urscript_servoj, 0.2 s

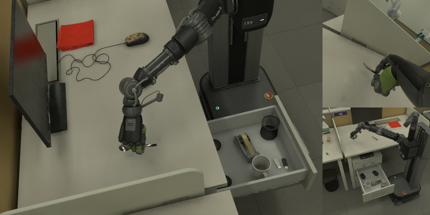R joints 114 22 -63 52 -96 55 127, 548 -546 491, 8 9 -99, 92 -40 3, 0, tips 18 38 96, 23 57 95, 6 50 63, -12 47 57, -25 45 52. Torso joints 577. Camera 1203 -470 1542, -61 1 -79, 19 97 -13
servoj([1.9887, 0.3861, -1.0930, 0.9016, -1.6681, 0.9626, 2.2218])
rq_move(255)
set_thumb([0.018, 0.038, 0.096])
set_index([0.023, 0.057, 0.095])
set_middle([0.006, 0.050, 0.063])
set_ring([-0.012, 0.047, 0.057])
set_little([-0.025, 0.045, 0.052])
set_torso([0.577])

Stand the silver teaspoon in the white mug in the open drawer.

servoj([2.1011, 0.2412, -1.0613, 1.1113, -1.6218, 0.9761, 2.1955])
set_thumb([0.019, 0.040, 0.095])
set_index([0.023, 0.055, 0.094])
